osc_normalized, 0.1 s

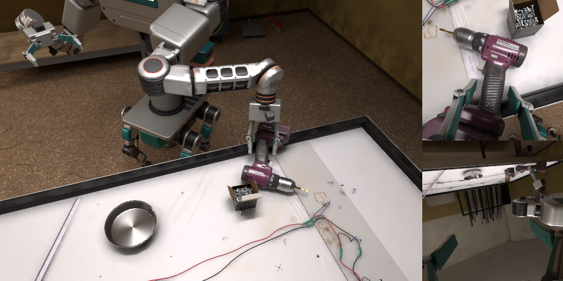R 448 -103 288, 36 93 -7, -93 36 0, 144. L 326 621 64, 26 17 -95, 29 -95 -10, 68. Camera 1010 775 844, -60 -31 -74, -46 89 1

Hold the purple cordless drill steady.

[0.000, 0.000, 0.000, 0.000, 0.000, 0.000, -1.00, 0.003, 0.001, -0.017, 0.000, 0.000, 0.000, 0.06]
